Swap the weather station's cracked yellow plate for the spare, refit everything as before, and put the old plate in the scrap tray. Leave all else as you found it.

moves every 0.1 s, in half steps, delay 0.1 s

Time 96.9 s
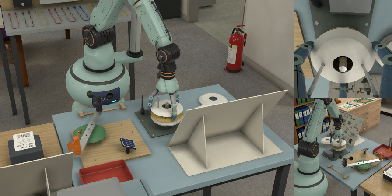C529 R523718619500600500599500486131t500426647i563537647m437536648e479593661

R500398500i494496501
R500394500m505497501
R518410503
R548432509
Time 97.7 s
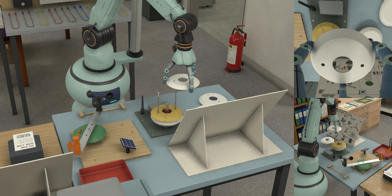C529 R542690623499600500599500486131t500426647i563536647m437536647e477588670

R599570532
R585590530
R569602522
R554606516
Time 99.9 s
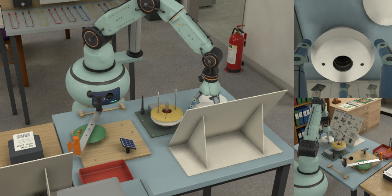C529 R570730632500600500599500486142t500417647i571541647m430541647e508614663

R500480500
R496458499
R484434496
R464416491
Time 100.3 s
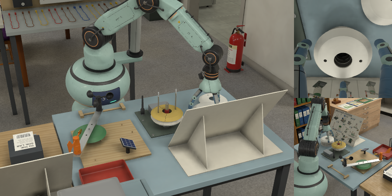C529 R570725632500600500599500486142t500418647i571541647m429541647e506612663

R438412486502502499500
R420410481
R411414479
R404428475
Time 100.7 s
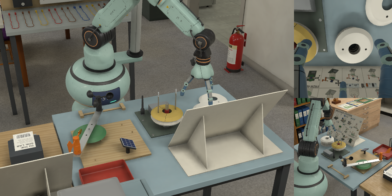C529 R557706629501600500599499485142t500418647i571541647m429541647e492598666

R394442470
R389466467
R389490467
R411524473
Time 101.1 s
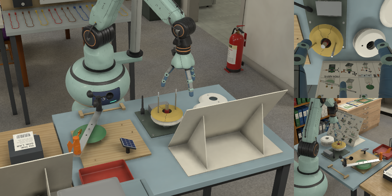C529 R535694623501600500599499485142t500418647i571541647m429541647e476587670

R453560486499500502500
R484588494
R497604497
R499600498
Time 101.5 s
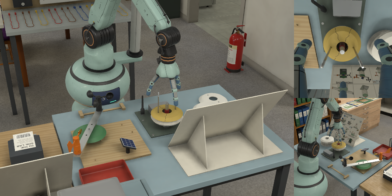C529 R523705620501600500599499485142t500418647i571541647m429541647e474588667

R500576500
R499556502
R500538500
R500522500
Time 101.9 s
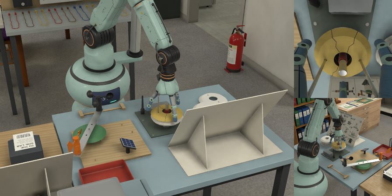C529 R523723619500600500599500485142t500418647i571541647m429541647e481595659

R500508500
R500502500
hold
hold
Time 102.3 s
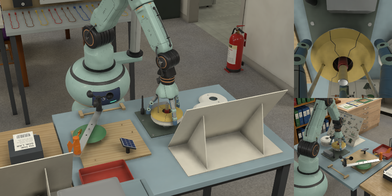C529 R523726619500600500599500485142t500418647i571541647m429541647e482596658

Rt500512500i489494500m510494500
hold
Rt500510499i491495499m509495499
Rt500500501i500501500m499500500
Rt500500502i496498503m503498503
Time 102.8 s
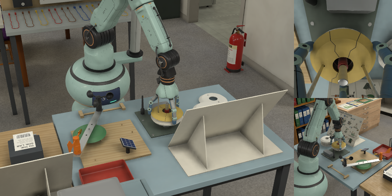C529 R523726619500600500599500485130t500427646i564537646m437537646e482596658

hold
R500494500t500505501i493495502m507496502
R500484500
R500466500m506497500
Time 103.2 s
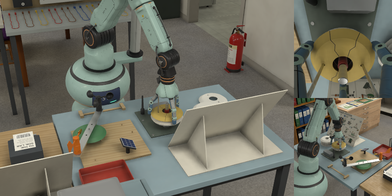C529 R523725619500600500599500485131t500426648i563536648m437537648e482596658

R500446500
R500424500m505497501
R500404500
R500400500
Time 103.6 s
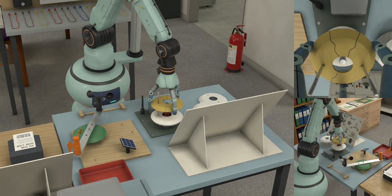C529 R523711619501600500599499485131t500426647i563536647m437537647e477591663

R500408500
R492424486500496500500
R477434463500490500500
R461452434498486501500
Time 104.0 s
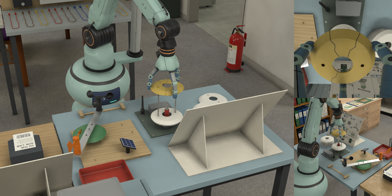C529 R521692617501600499599499487131t500426647i563536647m437537647e470584670

R449478406498482501500
R442502390499480502500
R441520388497482503500
R442530390494482502500
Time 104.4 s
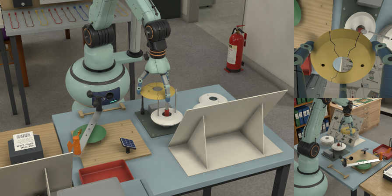C529 R510689596501600499600499501131t500426647i563536647m437537647e467587664

R443538394494482500500
R443544394496482501500
R443546394496484501500
R442546392494484502500
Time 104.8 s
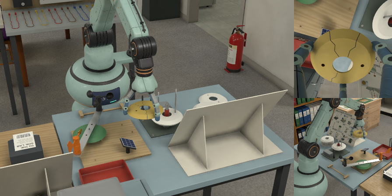C529 R498697573501600497599499515131t500426647i563536647m437537647e467596650

R441546394494484502500
R440546397496486501500
R438546397496488501500
R436548398494488502500
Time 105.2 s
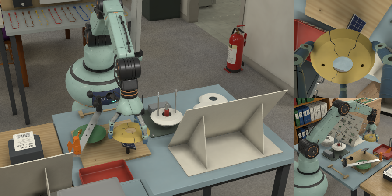C529 R485707549501600496597500526131t500426647i563536647m437537647e464612633

R436550398494486502500i495496501m505496501
R443556408496488501500
R453564424496490501500
R469560450496492501500
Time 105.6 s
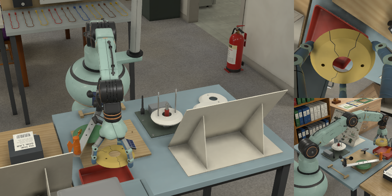C529 R472718529501600494594501535131t500426647i563536647m437536647e459636619

R487546477496494499500
R498528492
R499512498498500501500
hold
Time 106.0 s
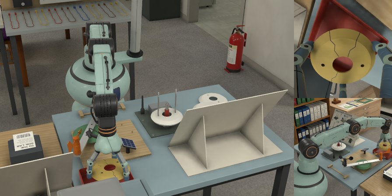C529 R469726524501600493592501538131t500426647i563536647m437536647e457651614

hold
hold
R499504504500504500500
R497510511500508500500
R496522509
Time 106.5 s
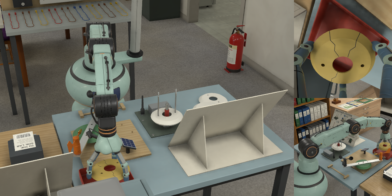C529 R469727524501600492593502537131t500426647i563536647m437536647e457650614

R499530504
R500538500
R500536500t500504501i495495502
R500532500
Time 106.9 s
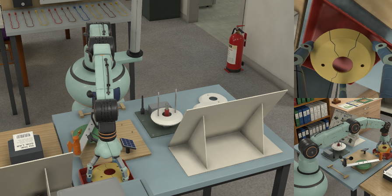C529 R469733526501600492594502535131t500426647i563536647m437536647e457650614

R500526500
R500514500
hold
hold
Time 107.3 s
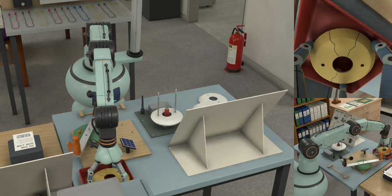C529 R469738526501600493594502535131t500425647i564535647m437536647e457653614

Rt500502500i497498501m503498501
Rt500501500i501500500m501500500
Rt500498500i502501500m498501500
Rt500496500i504502500m496502500
Rt500495500i505503500m494504500
Ri505504500m495503500
Ri504504499
